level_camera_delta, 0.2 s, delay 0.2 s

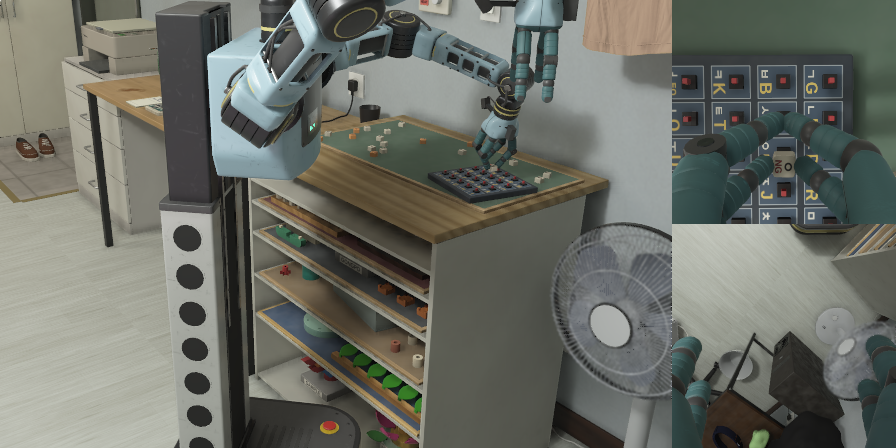R 291 239 1115, 0 100 0, 15 0 99, 112, tips 19 -66 131, 19 66 131, -19 66 131, -19 -66 131. L 381 568 1766, -13 94 32, 92 0 39, 0, tips 19 6 131, 19 -6 131, -19 -15 131, -19 16 131. Base. Camera 636, 0 39 92, 100 -1 0

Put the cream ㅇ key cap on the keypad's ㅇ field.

R500500500500500500500 L499507500500499500500t500497499i500504498m500504499r500496499 B500500500
